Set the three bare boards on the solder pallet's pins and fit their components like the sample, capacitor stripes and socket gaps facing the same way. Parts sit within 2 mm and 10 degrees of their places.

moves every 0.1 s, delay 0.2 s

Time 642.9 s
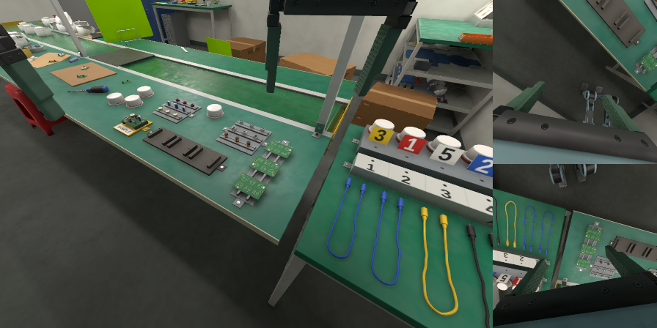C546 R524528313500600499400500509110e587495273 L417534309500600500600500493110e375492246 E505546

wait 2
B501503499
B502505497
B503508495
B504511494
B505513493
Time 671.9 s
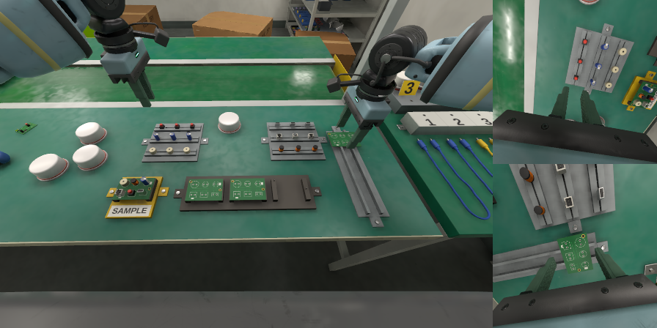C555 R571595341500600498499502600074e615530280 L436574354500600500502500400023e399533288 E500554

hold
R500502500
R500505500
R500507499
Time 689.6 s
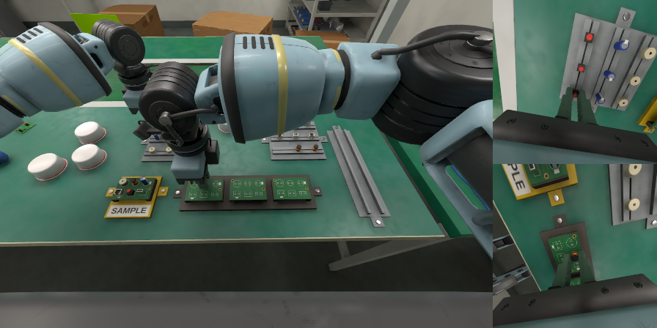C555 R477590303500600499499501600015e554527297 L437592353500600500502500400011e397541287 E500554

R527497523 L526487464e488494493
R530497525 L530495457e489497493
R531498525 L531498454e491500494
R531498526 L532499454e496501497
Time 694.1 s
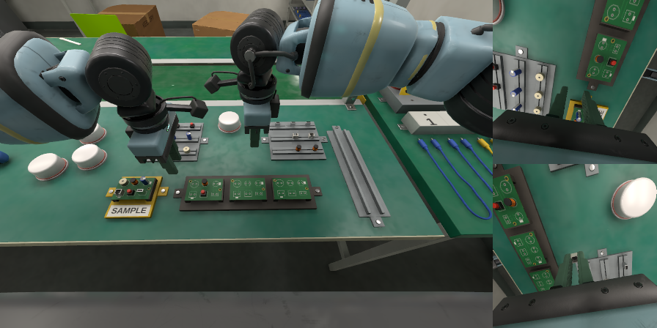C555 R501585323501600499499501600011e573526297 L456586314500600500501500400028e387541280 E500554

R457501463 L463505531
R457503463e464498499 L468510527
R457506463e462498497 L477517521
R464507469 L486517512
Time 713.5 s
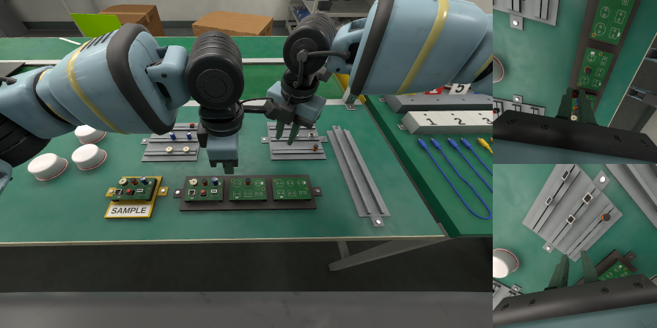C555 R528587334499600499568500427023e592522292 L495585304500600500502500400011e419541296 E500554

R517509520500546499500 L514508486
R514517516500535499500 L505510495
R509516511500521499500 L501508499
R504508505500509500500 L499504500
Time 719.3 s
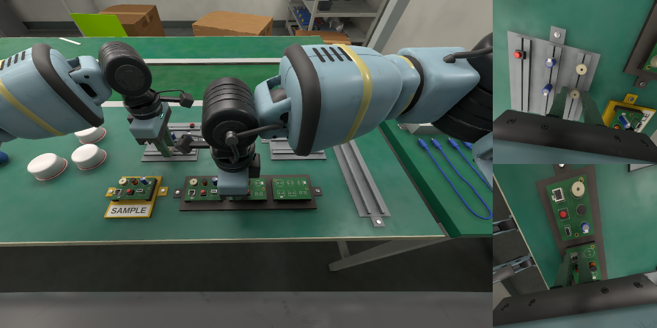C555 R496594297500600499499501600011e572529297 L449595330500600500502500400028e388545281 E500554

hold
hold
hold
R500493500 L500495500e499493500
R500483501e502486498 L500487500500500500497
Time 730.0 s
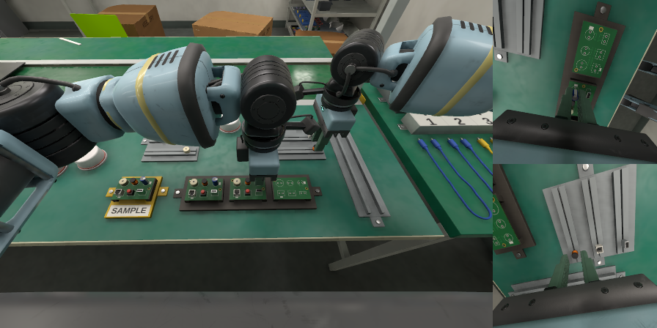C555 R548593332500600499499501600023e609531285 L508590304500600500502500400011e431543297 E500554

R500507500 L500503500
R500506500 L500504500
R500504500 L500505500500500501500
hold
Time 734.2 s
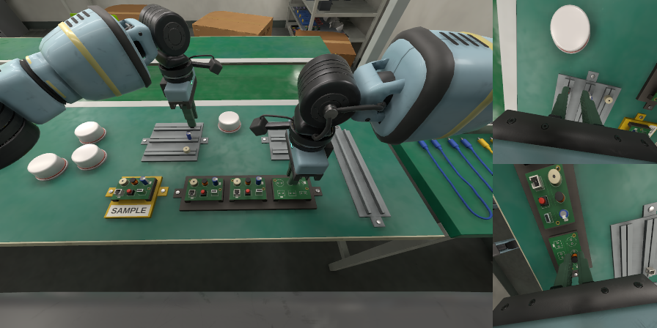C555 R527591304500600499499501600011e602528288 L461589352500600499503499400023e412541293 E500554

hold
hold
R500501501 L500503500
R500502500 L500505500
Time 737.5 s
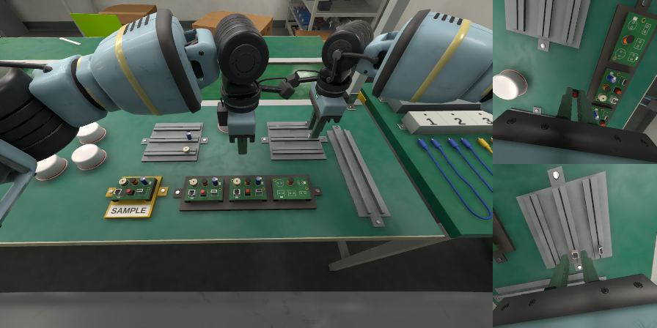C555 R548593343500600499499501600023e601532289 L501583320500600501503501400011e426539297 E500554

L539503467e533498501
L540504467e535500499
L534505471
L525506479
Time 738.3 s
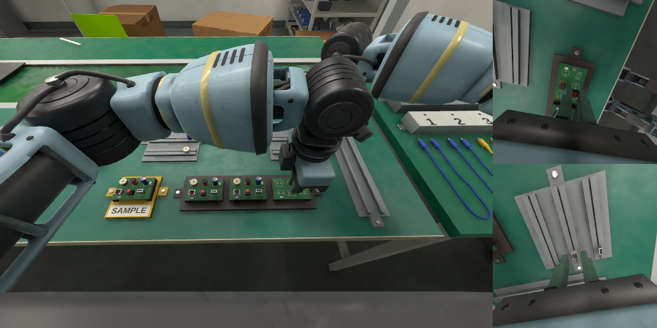C555 R548594344500600499499501600023e601532289 L527588297500600500503500400011e450540297 E500554

hold
hold
R500502500 L500504500
R500504500 L500508500
R500506500 L500508500
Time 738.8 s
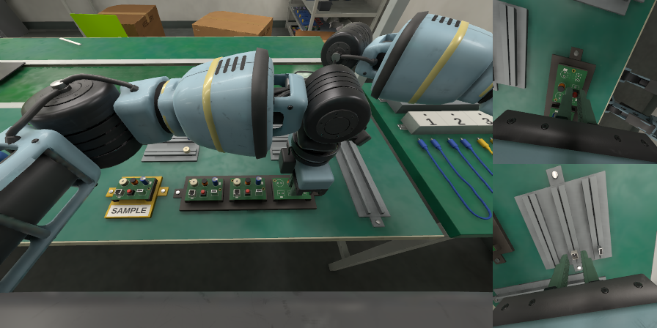C555 R548594344500600499499501600023e601532289 L527589297500600500503500400011e450542297 E500554

R500505500 L500505500
R500504500 L499504500
R500503500 L499504500
hold
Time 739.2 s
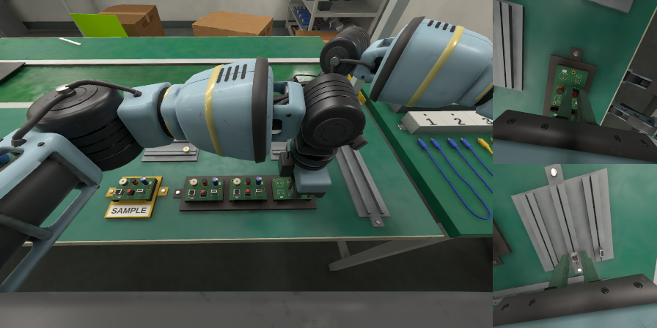C555 R548596343500600499499501600023e601533289 L527592297500600500503500400011e449543297 E500554

hold
hold
R500500500500500500486 L500500501500500500504
hold
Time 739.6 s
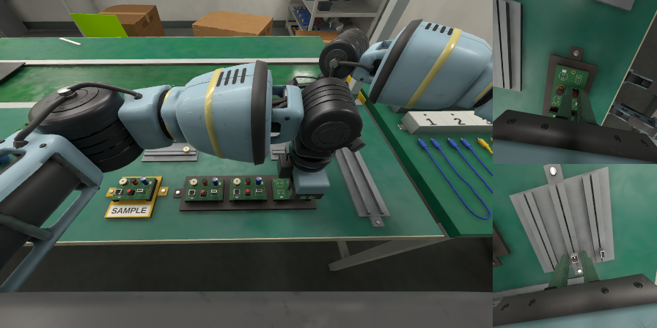C555 R548596343500600499499501600023e601533289 L527593297500600500503500400011e449544297 E500554

hold
hold
L500494500
R500500500500500500497 L500483500
R500496500 L495480502
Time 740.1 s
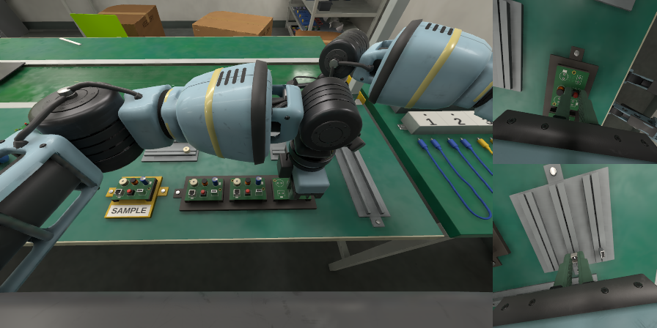C555 R548596343500600499499501600011e601533289 L527593298500600500503500400015e449544297 E500554

R500487500 L485487507
R497479495 L473495513500500500513e473495503
R491473486 L463497518
R485477474 L457497521
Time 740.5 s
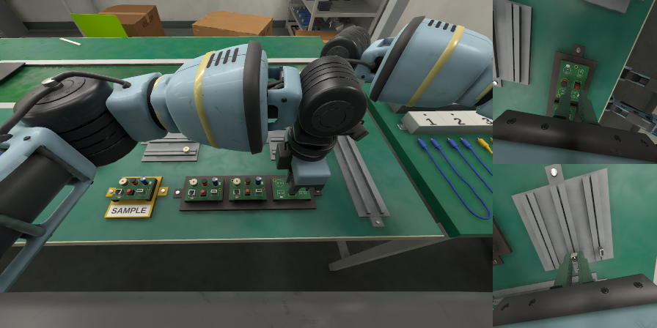C555 R548593343500600499499501600011e602531289 L522586300500600500503500400015e443540298 E500554

R479487464e505490496 L456498522
R476496458e503491497 L456499521
R475499457 L456499521
R475500457 L456500522
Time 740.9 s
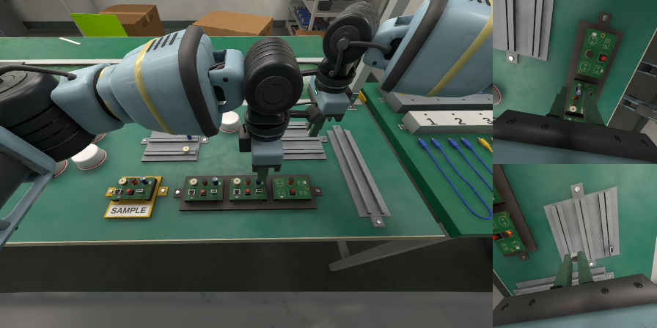C555 R540585331500600499499501600011e604526287 L504585309500600500503500400028e426540297 E500554

R475501457 L456501522
R474503457 L456501522
R474506457 L456501522e468498489
R478507462 L456503522e470498488
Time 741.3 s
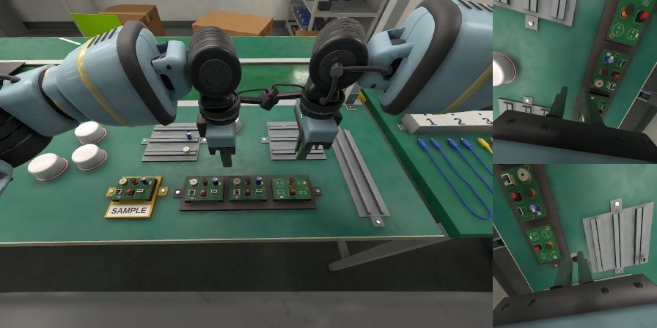C555 R530585312500600499499501600011e602525288 L485585318500600500503500400028e410541293 E500554

R485507472 L456505522
R491509484 L462510519
R496514493 L472517514
R499513499e499504501 L484517508
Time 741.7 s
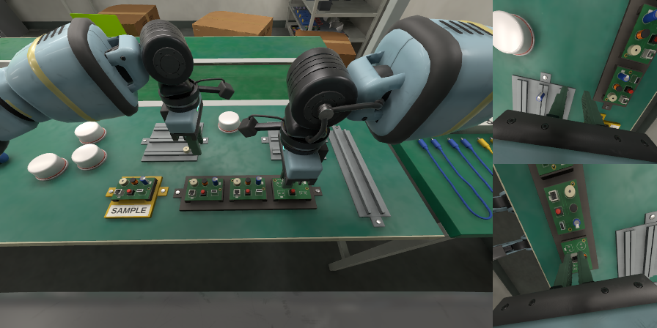C555 R521588298500600499499501600011e597526290 L466587327500600500503500400028e399541288 E500554

R500507500 L493509504
hold
R500501500
hold
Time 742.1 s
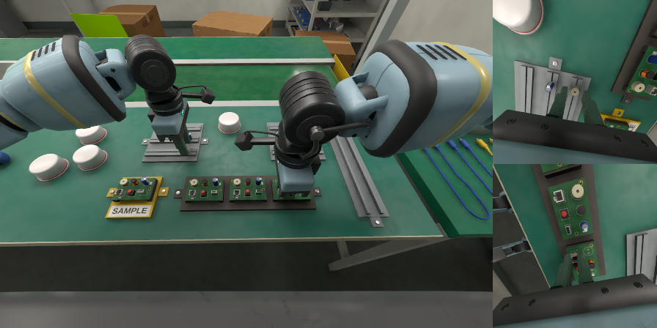C555 R521593297500600499499501600011e597528291 L460593330500600500503500400028e396544287 E500554

hold
R500501500 L500502500
R501502501 L500503500
R501502501 L500505500
R500503500 L500505500
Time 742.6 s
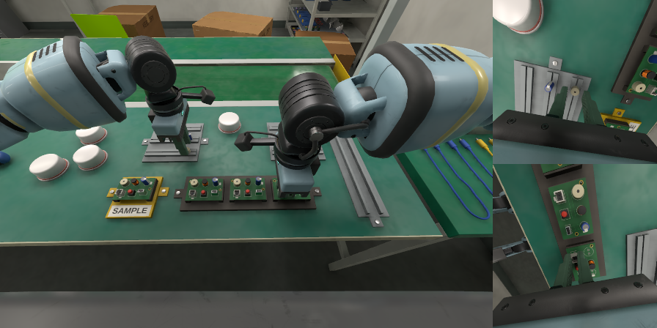C555 R521593297500600499499501600011e597528291 L460594330500600500503500400028e396544287 E500554

R500504500 L500504500
R500505499 L500503500
hold
hold
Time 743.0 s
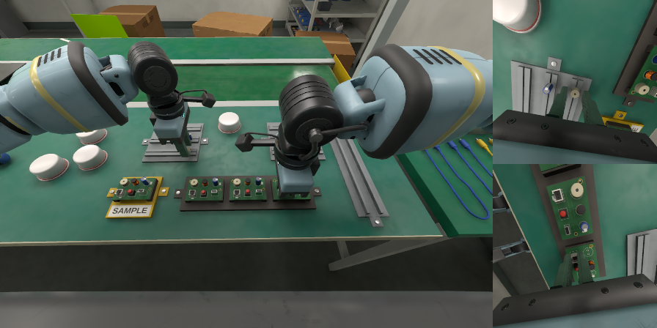C555 R521594298500600499499501600011e597529291 L460595330500600500503500400028e396545287 E500554

hold
R500500499
R499496499
R499495499
R500498500
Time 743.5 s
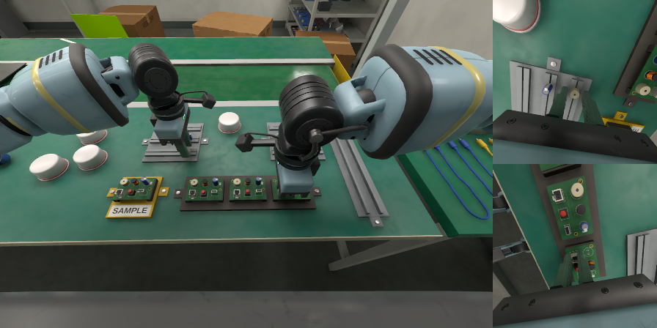C555 R521593297500600499499501600011e597528291 L460596330500600500503500400028e396545286 E500554

R500502500
R500503500
R500503500
R500503500
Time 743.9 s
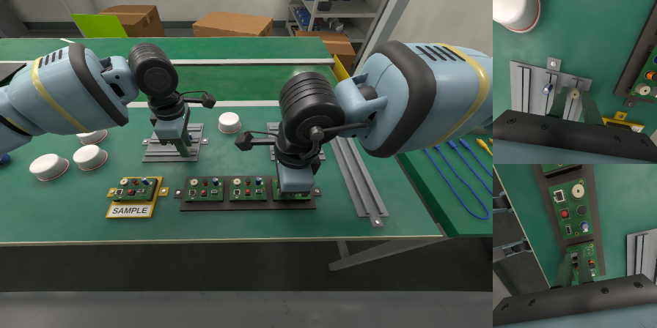C555 R520593297500600499499501600011e597529291 L460596330500600500503500400028e396545286 E500554

R500504500
R500504500
R500503500
hold
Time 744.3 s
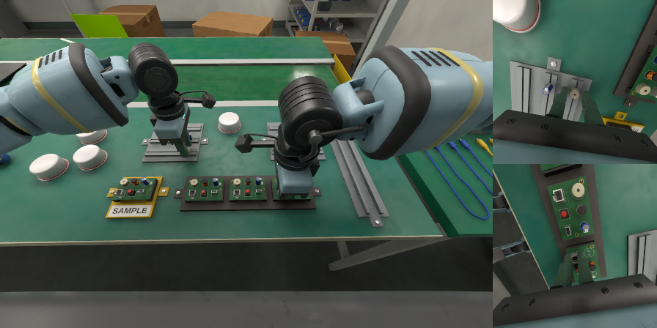C555 R521594297500600499499501600011e597529291 L460596330500600500503500400028e396545286 E500554

hold
R500501500500500500504 L500500500500500500485
hold
hold
hold
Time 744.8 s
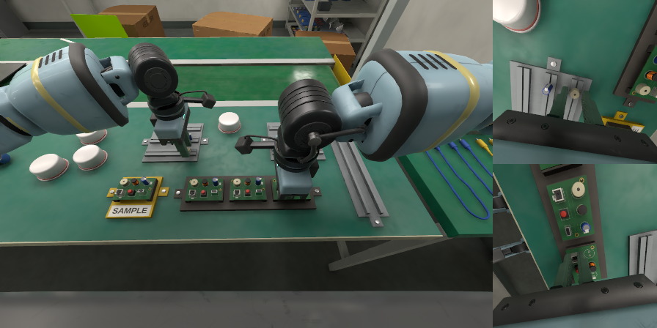C555 R521595297500600499499501600014e597530291 L460596330500600500503500400020e396545286 E500554

R500493500 L500496500
R500483500 L500487500500500500497
R503481505 L506479498
R507489515 L516475493
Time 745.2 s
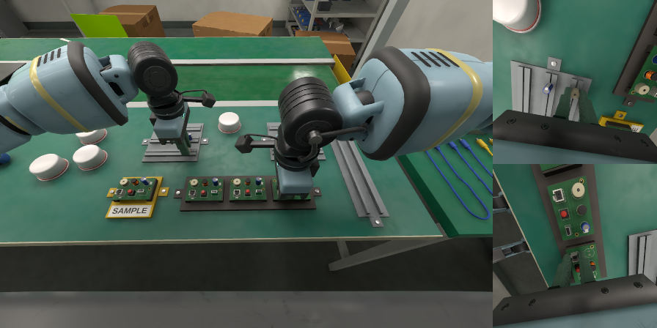C555 R521592297500600499499501600015e597528291 L460593330500600500503500400016e396544286 E500554

R512495526500500500503 L529479488
R515498533e506499497 L539488484
R517498537e507499497 L545495480e529495514
R518497538e505501498 L546498479e532495513
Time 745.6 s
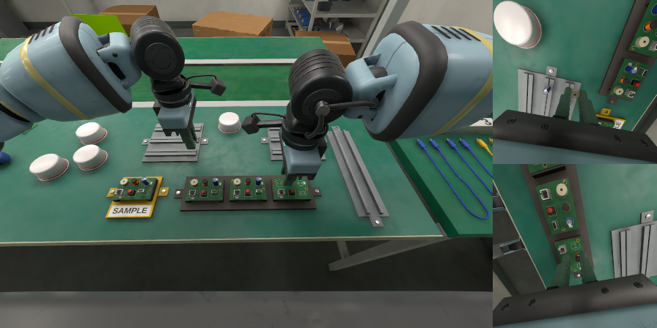C555 R525588307500600499499501600018e600526289 L471584326500600501503501400016e403540290 E500554

R518497538e503501499 L547497480e533496511
R517499537 L547501480e535500510
R517500538 L547501480e538500509
R517501538 L547501480e538500507
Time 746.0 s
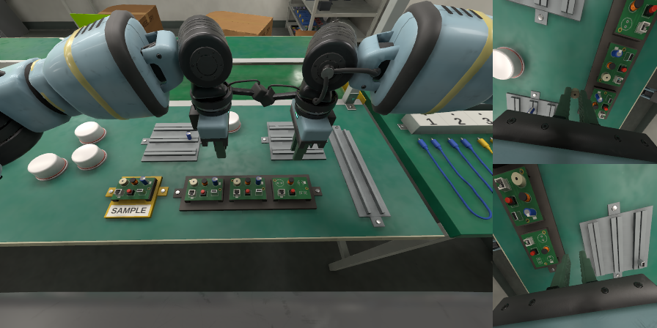C555 R532587321500600499499501600018e601526289 L489583318500600501503501400016e414539294 E500554

R518501537 L546503480e539500505
R517501537 L546505480e541501503
R517503538 L541507482e537503501
R517505538 L530507487e529503500
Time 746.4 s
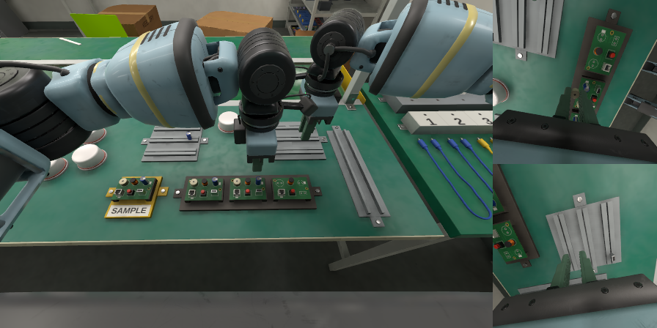C555 R540587340500600499499501600018e599528290 L512585308500600500503500400016e435539298 E500554

R515509533 L517508493
R511514526 L507512497
R507513517 L501512499
R504507507
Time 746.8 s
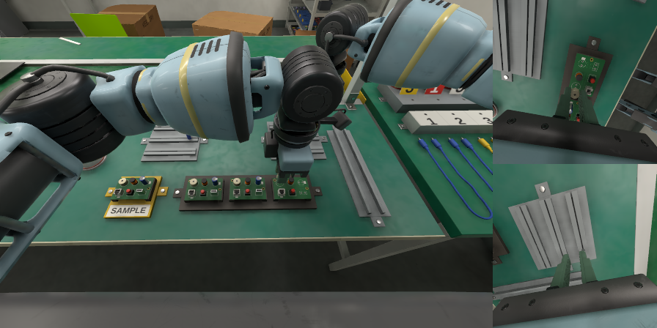C555 R546590352500600499499501600018e594530292 L520587304499600501503501400016e443539298 E500554

hold
R500500500
hold
R499501500 L500501500
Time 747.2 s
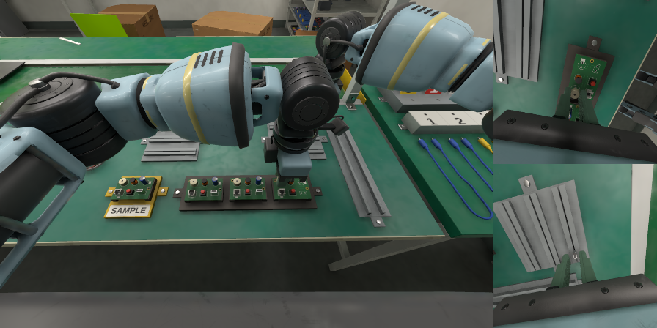C555 R548592355500600499499501600018e592532293 L520590304500600500503500400016e443541298 E500554

R499503500 L501503500
R500506500 L501504500
R500507500 L500504500
R500506500 L500504500
R500504500 L500504500
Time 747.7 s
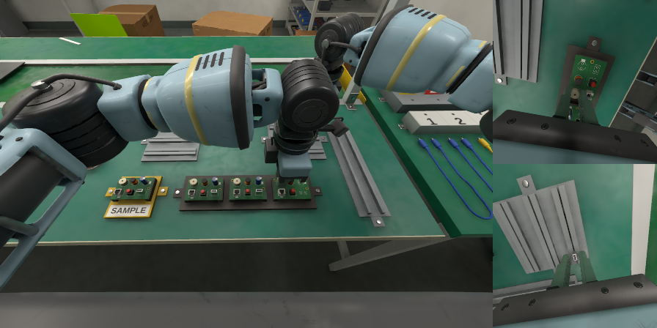C555 R548594355500600499499501600018e592533293 L521591304500600501503501400016e444542298 E500554

R500503500 L500503500
L500502500
hold
hold
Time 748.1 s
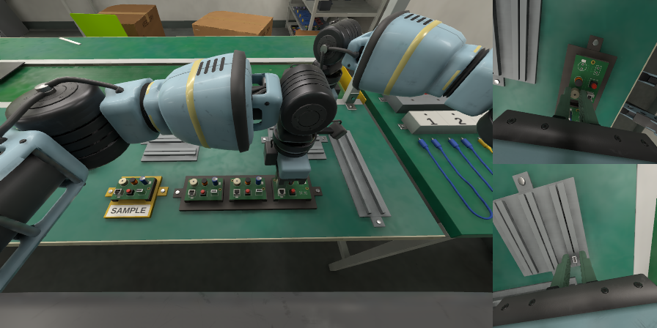C555 R548596355500600499499501600018e592534293 L521592304500600500503500400016e444543297 E500554

R500500500500500500488 L500500500500500500503
hold
hold
hold
R500495500 L500494500
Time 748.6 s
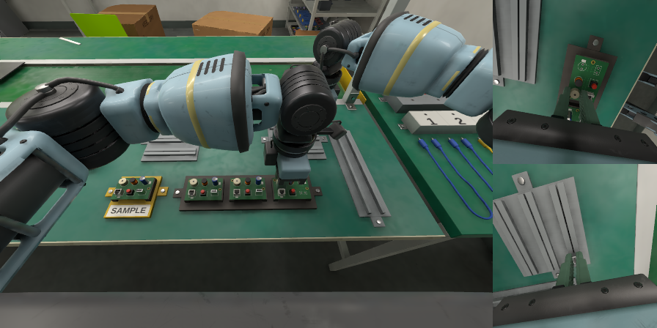C555 R548596355500600499499501600006e592534293 L521592304500600500503500400019e444543297 E500554

R500487500500500500497 L500484500
R498479494 L495481503
R496474483 L486488509
R494477472500500500506 L475494516500500500505
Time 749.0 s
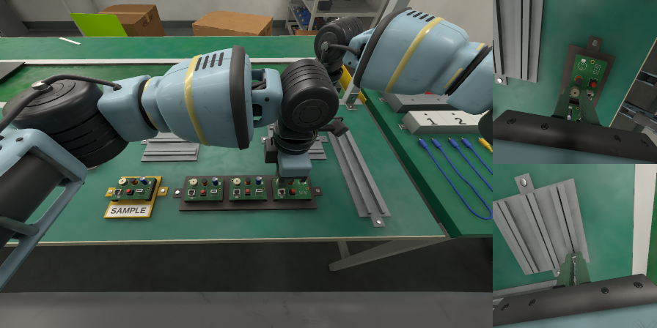C555 R548593355500600499499501600006e592533293 L521589304500600500503500400019e444541297 E500554

R492487462 L466497521
R489495457e521492490 L461498524e465497498
R489498455e517493490 L460498525e466496497
R489499455e515495491 L460498525e469498496
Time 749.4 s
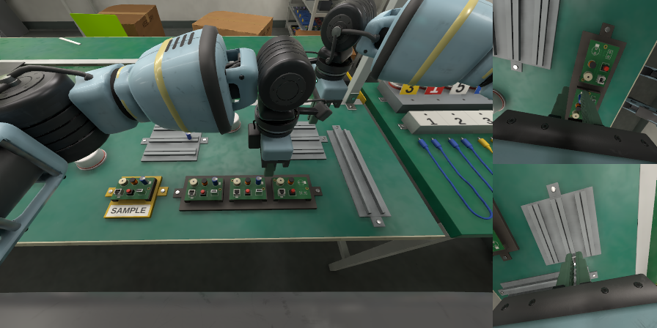C555 R544585342500600500499500600006e601527289 L509585311500600500503500400024e431539297 E500554

R489501455 L460499525e470500495
R489501456 L460500525e471500494
R489502456 L460500525e473500493
R489503455499500500500 L460501525e476500493
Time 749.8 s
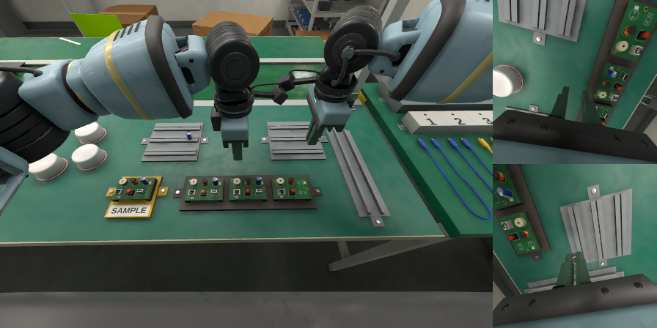C555 R540584323500600500499500600006e607526285 L491585322500600500503500400024e417539295 E500554

R489506455 L460502525e478500493
R491508461 L461504525e480501493
R493507471 L461505526e482501493
R496509482 L465507522
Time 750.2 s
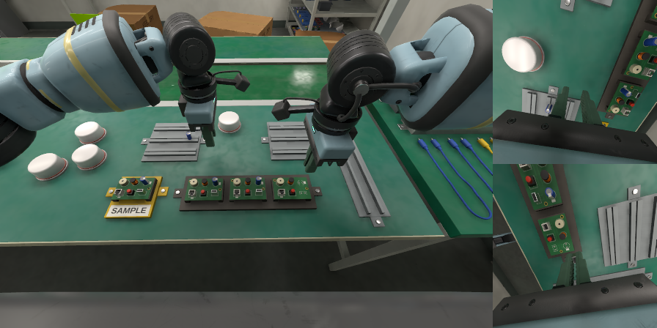C555 R535586306500600499499501600006e609525284 L476585332500600500503500400024e410539293 E500554

R498514493 L473510516
R499514499 L484509510
L494505505
R500501500
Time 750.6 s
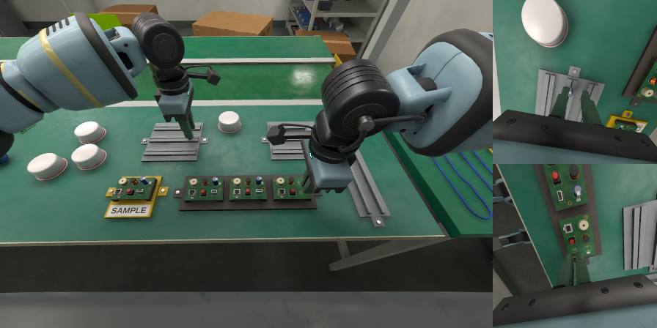C555 R533590297500600499499501600006e609527284 L462588341500600500503500400024e403540290 E500554

hold
hold
R500501500 L500503500
R500502500 L500507500
R500503500 L500509499
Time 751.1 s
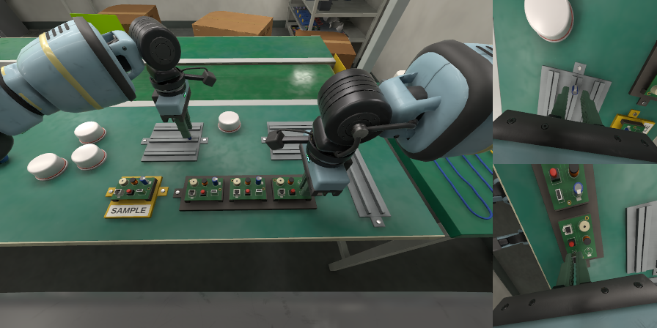C555 R533592297500600499499501600006e609528284 L460590342500600500503500400024e403541290 E500554

R500503501 L500509500
R500504500 L500507500
R500504500 L500505500
L500503500
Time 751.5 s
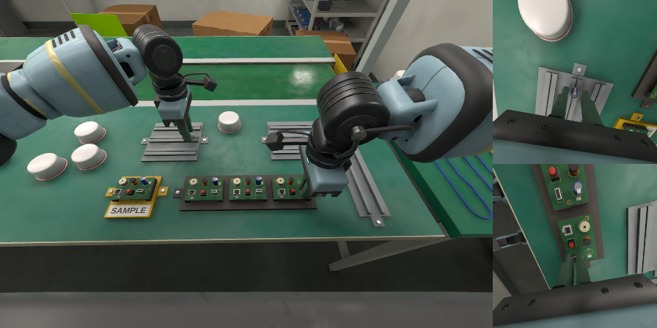C555 R533593297500600499499501600006e609528285 L460593342500600500503500400024e403543290 E500554

R500501500
hold
hold
hold
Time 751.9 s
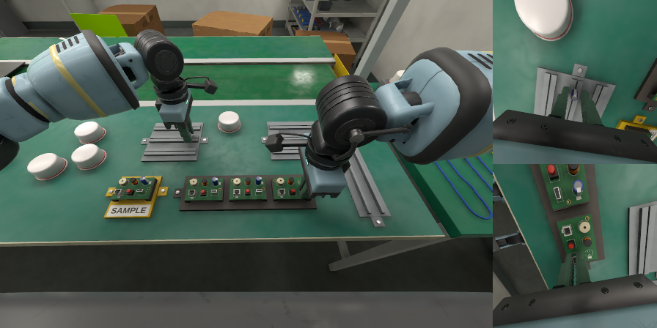C555 R533594297500600499499501600006e609529285 L460594342500600500503500400024e403544290 E500554

R500501500500500500510 L500500500500500500485
R500501500500500500505
hold
hold
hold
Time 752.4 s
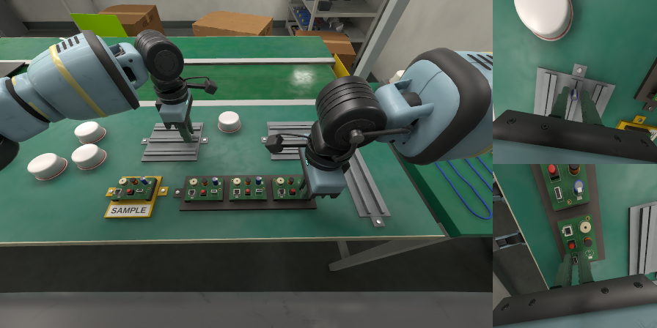C555 R533594297500600499499501600011e609529285 L460594342500600500503500400024e403544290 E500554

R500500500
hold
hold
R500498500 L500498500
